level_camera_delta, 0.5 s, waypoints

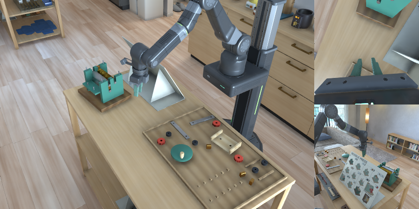R -94 896 1212, -10 99 4, 38 0 92, 28. Base. Camera 1073, 0 63 78, 100 0 0

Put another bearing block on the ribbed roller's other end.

R645529393498480494500 B500500500
